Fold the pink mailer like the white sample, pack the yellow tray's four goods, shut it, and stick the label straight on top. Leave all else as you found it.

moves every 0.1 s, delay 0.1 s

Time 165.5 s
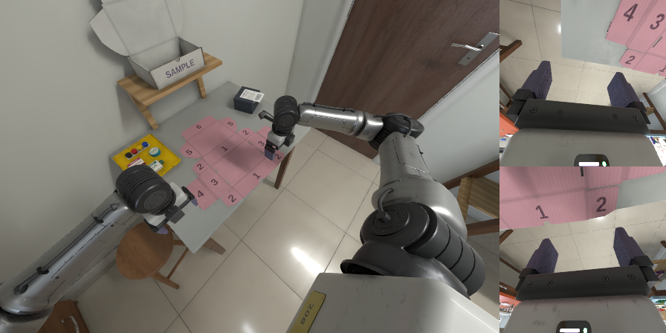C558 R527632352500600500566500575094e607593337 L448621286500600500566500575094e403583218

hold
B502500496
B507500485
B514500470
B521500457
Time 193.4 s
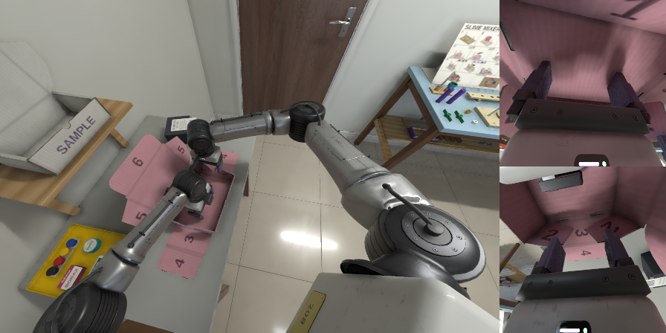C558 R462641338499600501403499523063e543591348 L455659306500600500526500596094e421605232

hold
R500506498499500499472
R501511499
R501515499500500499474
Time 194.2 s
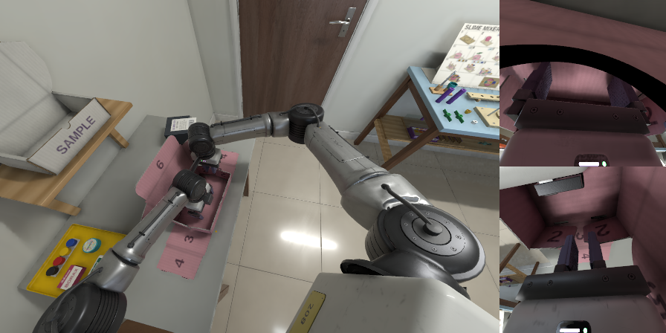C558 R462644338500600500403500523020e543593348 L455659306500600500526500596094e421605232

R500509499
R500509499
hold
hold
L500490496500500500460
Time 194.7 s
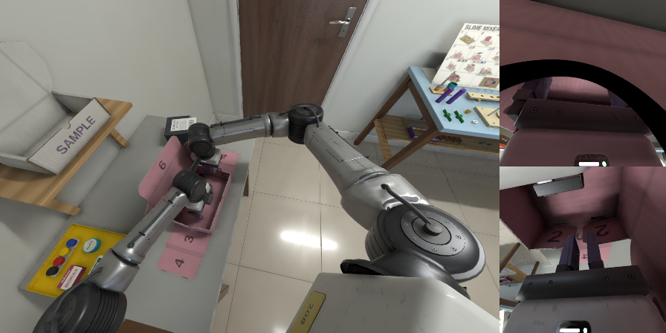C558 R462645338500600501403500523016e542593348 L455659306500600500526500596094e421605232

L499469494500500500460
L496453492500499500460e485475496
L493453486500499500460
L491467473
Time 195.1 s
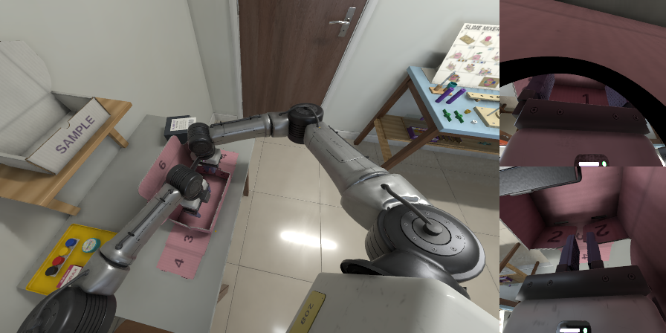C558 R462645338500600501403500523016e542593348 L454647304500600500526500597082e417599231

L489486460
L489506458
L491522465
L495535480
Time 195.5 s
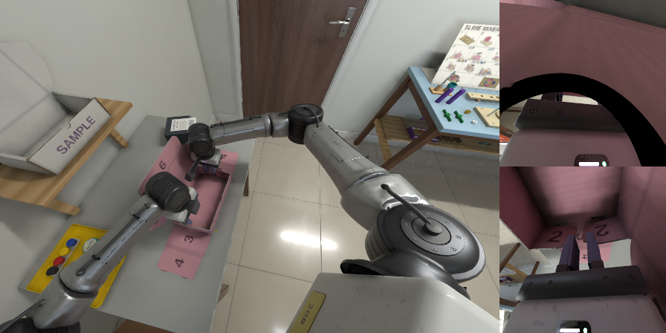C558 R462645339500600501403500523016e542593348 L450640290500600501526499597051e408597220

L498540492e502517491
L500536497
L499528497
L499516497
